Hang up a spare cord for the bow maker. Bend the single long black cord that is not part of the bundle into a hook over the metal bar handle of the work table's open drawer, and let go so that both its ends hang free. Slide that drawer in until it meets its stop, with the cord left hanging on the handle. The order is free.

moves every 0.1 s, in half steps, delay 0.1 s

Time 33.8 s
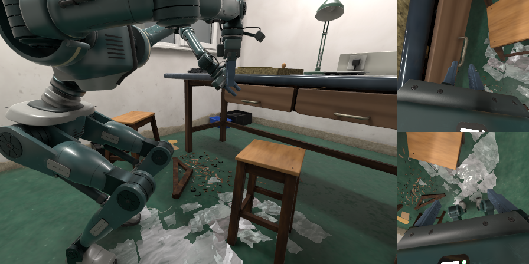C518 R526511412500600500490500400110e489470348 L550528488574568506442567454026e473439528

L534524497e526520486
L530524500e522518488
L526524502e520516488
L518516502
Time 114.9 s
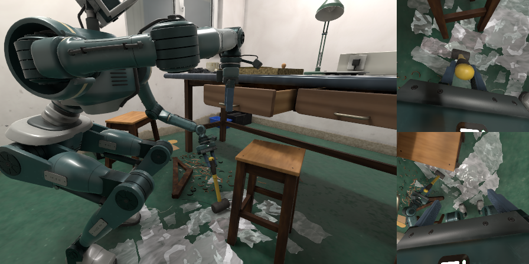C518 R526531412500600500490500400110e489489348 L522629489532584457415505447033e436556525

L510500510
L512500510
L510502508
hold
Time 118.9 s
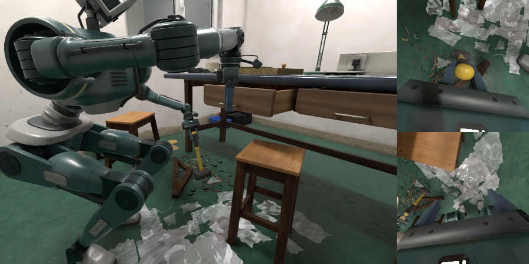C518 R526531412500600500490500400110e489489348 L497607538529585456410508457033e414532546

L500532482498532500500
L502534482496530498500
L502536482496528498500
L504536484498526500500
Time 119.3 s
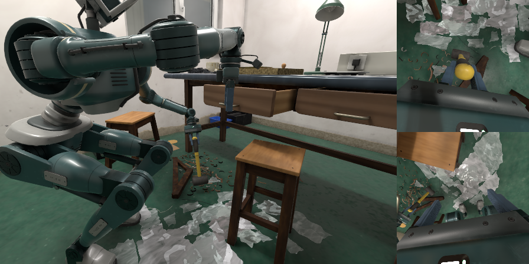C518 R526531412500600500490500400110e489489348 L497616534516585449402507480033e423537543

L504534488498522500500
L504526490498516498500
L502516492498510498500
hold
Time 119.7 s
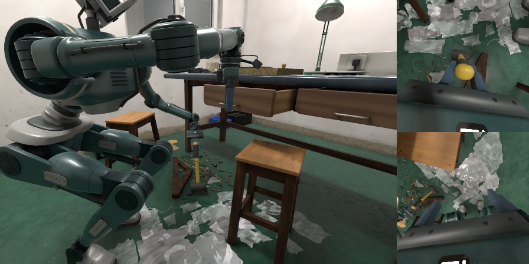C518 R526531412500600500490500400110e489489348 L498623532507585447400507497033e431543539

L500500500496502500500
hold
hold
L500496500
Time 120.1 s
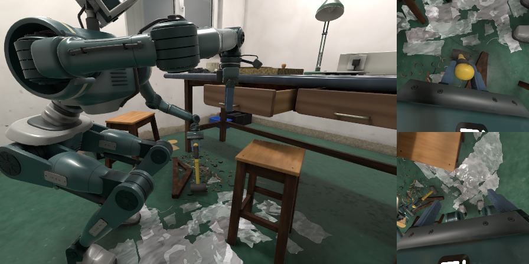C518 R526531412499600500490500400110e489489348 L498625531506584447400507500033e432544538

hold
hold
L500496502
hold
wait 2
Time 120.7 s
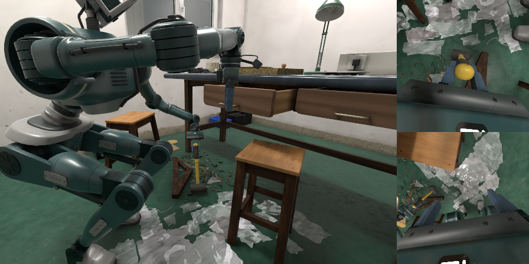C518 R526531412499600500490500400110e489489348 L498625531506585447400507500033e432544539

hold
L500500500496500500500
L500502500
L500502498
L500502498
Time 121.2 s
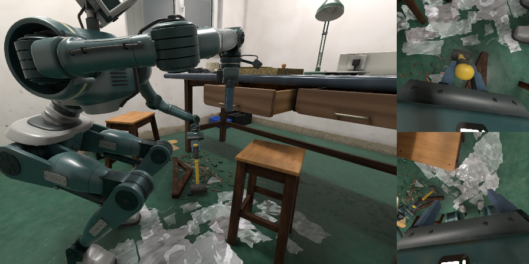C518 R526531412499600500490500400110e489489348 L498625532506584446400507499033e433544538

L500502500
L500502500
L500502500
L500504500
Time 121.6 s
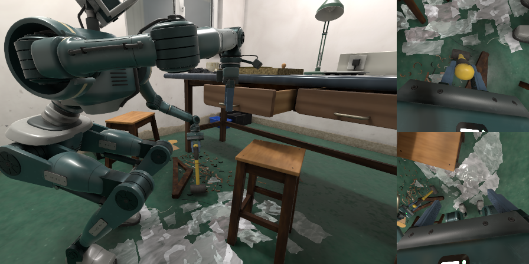C518 R526531412499600500490500400110e489489348 L498626531506584447400507500033e433545538

L500502500
L500498500
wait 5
L500498498
L504498496
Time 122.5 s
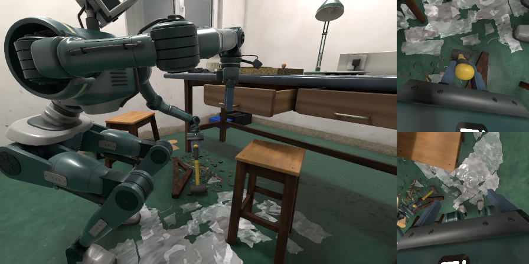C518 R526531412499600500490500400110e489489348 L498627532506584446400507499033e434545537

L508498496
L512498496
L512498496
L510498498
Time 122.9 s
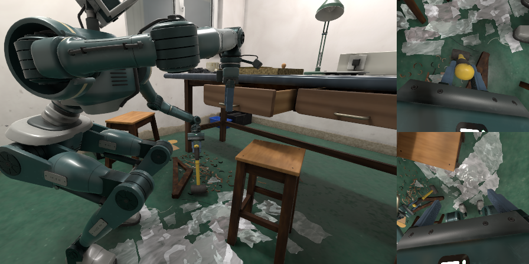C518 R526531412499600500490500400110e489489348 L500627531506584446400507500033e435545537

L512498498
L514498498
L512498498
L512498498500500496500
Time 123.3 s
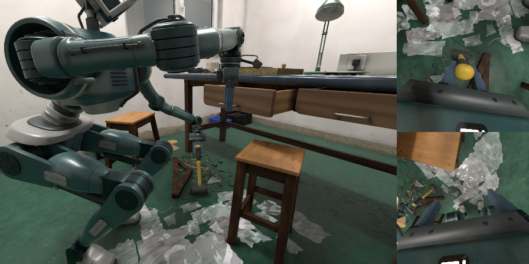C518 R526531412500600500490500400110e489489348 L502627531505584446400506500033e438546536

L512498498
L510498498
L512496496
L510498498
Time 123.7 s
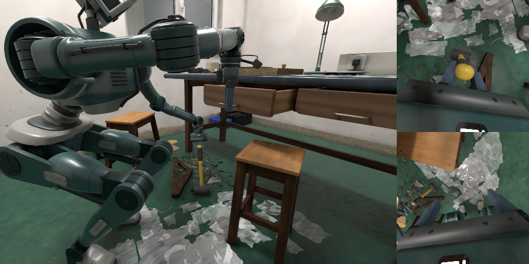C518 R526531412499600500490500400110e489489348 L505627530506585447400507500033e440546535

L512496498
L512496496
L512496498
L510496498
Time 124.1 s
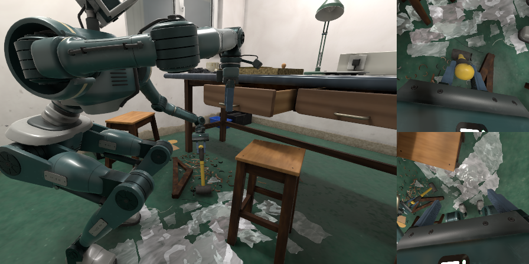C518 R526531412499600500490500400110e489489348 L507627530506585447400507500033e442547534

L510496498
L506498498
hold
L500496500
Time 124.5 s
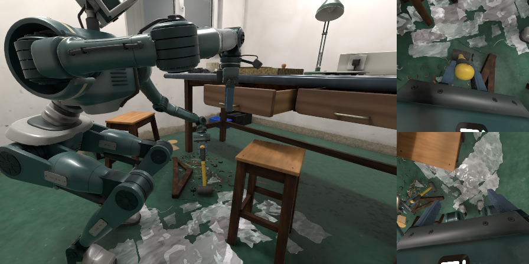C518 R526531412499600500490500400110e489489348 L509627530506585447400507500033e444547533

hold
L500494500
L500480500
L500464502
L500450506498498502500
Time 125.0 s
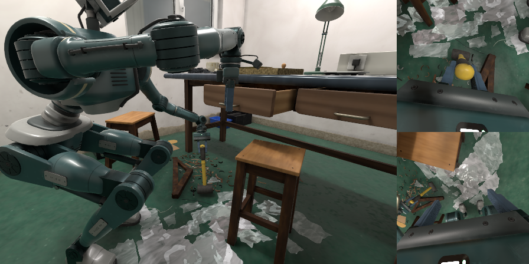C518 R526531412499600500490500400110e489489348 L509625530506585447400507500033e443547534

L498442508498496502500
L494440514500492500500
L492442520504488500500
L488446524504486502500
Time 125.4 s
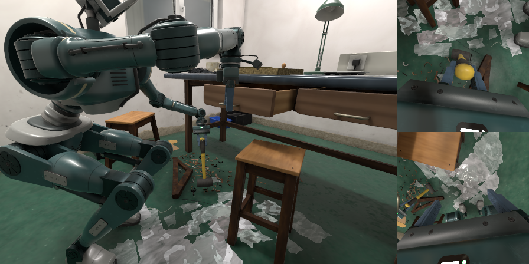C518 R526531412499600500490500400110e489489348 L508613532508586449400506495033e438541539

L488446526504486502500
L488446524504486502500
L488444526506486502500
L486446526504486504500e474450526
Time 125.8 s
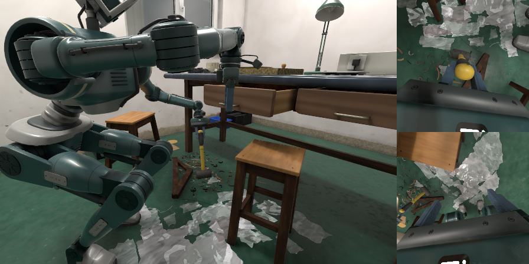C518 R526531412499600500490500400110e489489348 L506602537511588454401505485033e430533546

L486446524504486502500e476452524
L486446524506486502500e472460518
L486446526506486502500
L486446526504486502500
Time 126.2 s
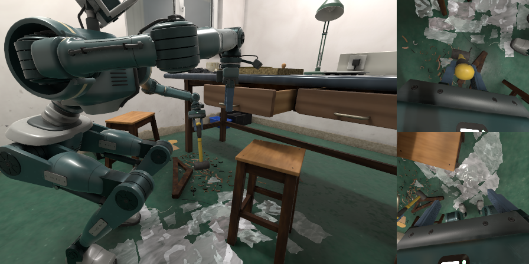C518 R526531412499600500490500400110e489489348 L502591542513591460403503475033e424523551

L486446526504484502500
L486446524504484502500
L486448524504486502500
L488454520504488500500
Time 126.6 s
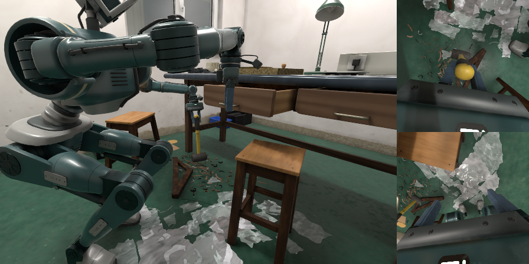C518 R526531412499600500490500400110e489489348 L499579547515593466407502464033e418520551

L492466516504492500500
L496480508
L498492502498498500500
hold
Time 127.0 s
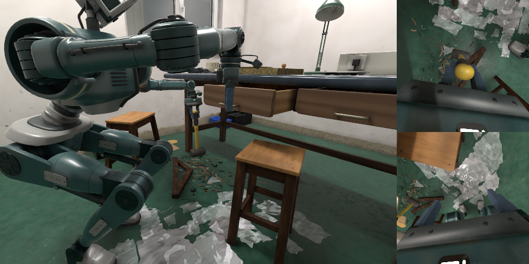C518 R526531412499600500490500400110e489489348 L498573550516594469409502459033e415520551

L502498500500500498500
hold
L500498498
L496508488498496498500
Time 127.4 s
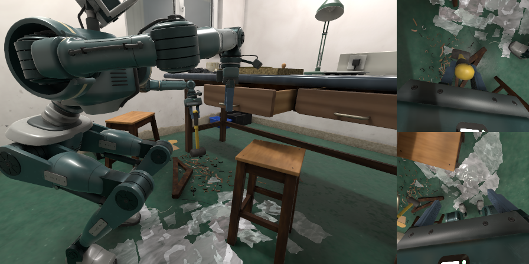C518 R526531412499600500490500400110e489489348 L498574550517594470409503459033e415520551

L494522476496490498500
L493532466494486498500
L491536462494486498500
L491538460494484498500
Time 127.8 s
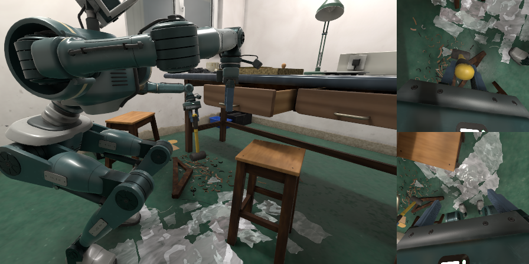C518 R526531412499600500490500400110e489489348 L496579544521593469412504452033e412523549

L491538458492484496500
L491538458492486496500e474520484
L491540460492486498500e478516486
L491538460494484498500
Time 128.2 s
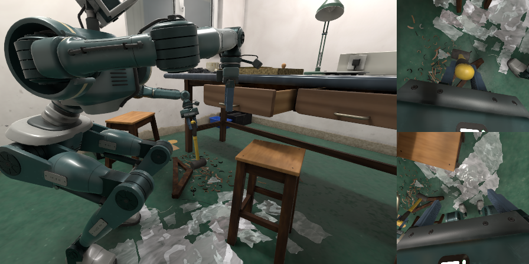C518 R526531412500600500490500400110e489489348 L494589535527591468419503442033e406529546

L489538458494484496500
L491538460492484496500
L491538460492486496500
L491538458492486496500
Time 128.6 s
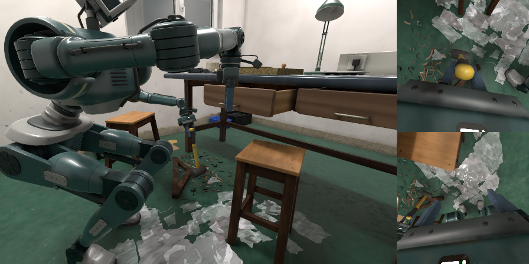C518 R526531412499600500490500400110e489489348 L492598526533589468427503432033e401534541

L489538460492484496500
L491540460492486498500
L491540462494486498500
L493544468494488498500
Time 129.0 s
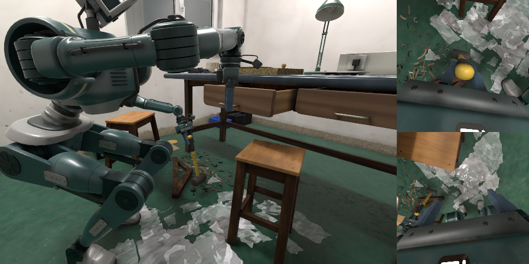C518 R526531412499600500490500400110e489489348 L490607517539587469435501424033e397540535

L494544476494492496500
L496538486
L496526494
L500520498
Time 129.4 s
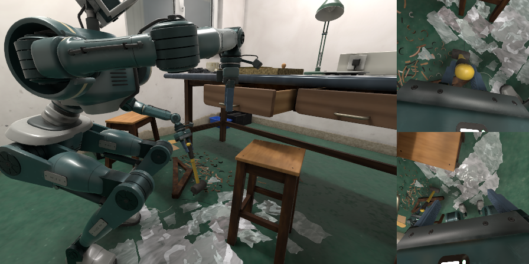C518 R526531412499600500490500400110e489489348 L489617513542585469440500420033e395545529

L498518498
L500516500
L500518500
L500518498
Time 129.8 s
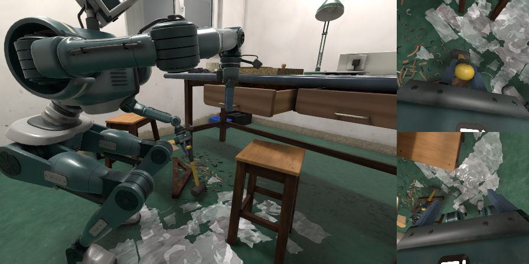C518 R526531412500600500490500400110e489489348 L489621513542585469440501420033e396547528

L500518498
L500516500
L500514500
L500508500
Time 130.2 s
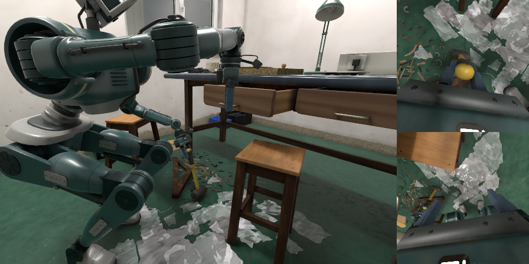C518 R526531412499600500490500400110e489489348 L489626513542585469440500420033e398549527

hold
hold
hold
hold
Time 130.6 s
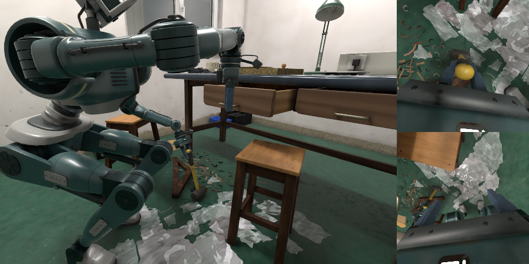C518 R526531412499600500490500400110e489489348 L489627513542585469440500420033e398549527

hold
L496496504
L492496506498498496500
L490498508
L490498508
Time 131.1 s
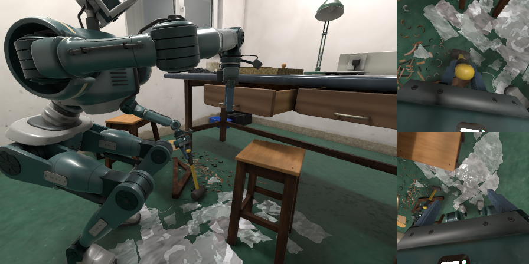C518 R526531412499600500490500400110e489489348 L488627514542585469440501420033e397549527

L490496508
L490496508
L490496508
L490498508
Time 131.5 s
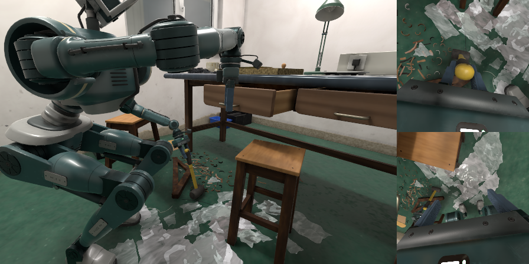C518 R526531412499600500490500400110e489489348 L486627515543585469440501420033e395548527

L490498508
L490496508
L488496508
L490496508
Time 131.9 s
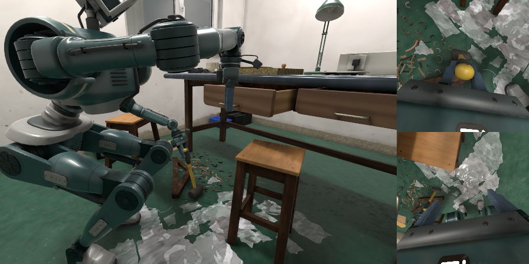C518 R526531412499600500490500400110e489489348 L484627517543585469440501420033e394546527

L490498508
L490498508
L488498508
L490496508
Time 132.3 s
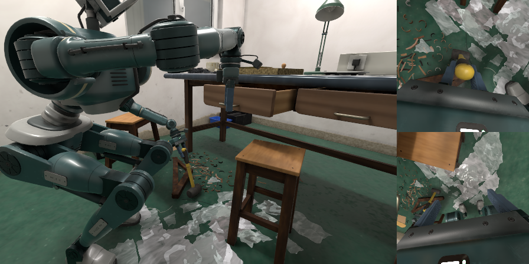C518 R526531412499600500490500400110e489489348 L481627519543585469440501420033e392545528

L492494506
L494490504
L498482502
L502474500
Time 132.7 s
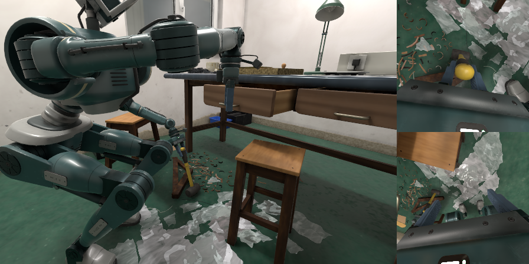C518 R526531412499600500490500400110e489489348 L479626520543585469440501420033e391544528

L502462502
L500454504
L498454512
L492458522
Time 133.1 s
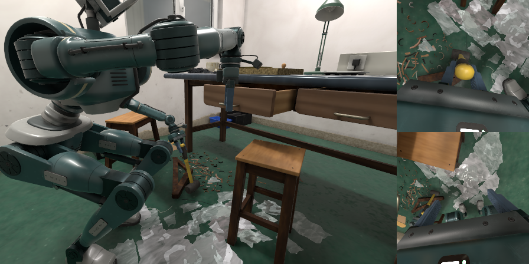C518 R526531412499600500490500400110e489489348 L479619521542585469440500420033e389540530

L488462528
L485464532
L483466532e482492492
L485466532e480506480
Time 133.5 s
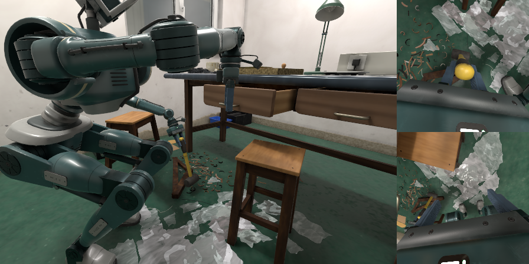C518 R526531412499600500490500400110e489489348 L477611526542585469440500420033e385534532

L486466530e482512476
L485466532e484514476
L483466532e486514478
L486466530e490516478
